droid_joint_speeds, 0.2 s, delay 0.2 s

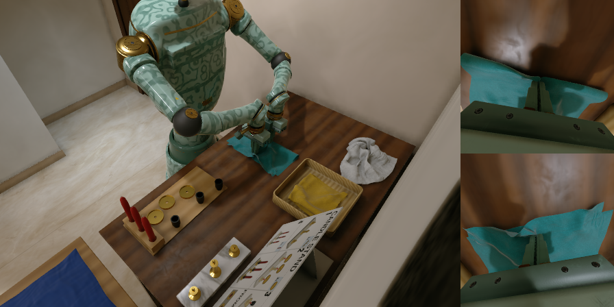R joints 77 11 -100 88 96 -90 19, 427 0 25, 0 1 -100, -100 1 0, 2. L joints 51 28 -66 100 87 -107 6, 434 93 26, 0 -13 -99, 100 1 0, 2. Torso joints 313. Base. Camera 943 -691 897, -48 50 -72, 74 67 -2

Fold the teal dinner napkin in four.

[0.08, 0.04, 0.02, 0.10, 0.07, -0.05, 0.07, 1.00, 0.08, 0.03, 0.00, 0.08, 0.13, -0.09, 0.10, 1.00, 0.000, 0.000, 0.000, 0.00]
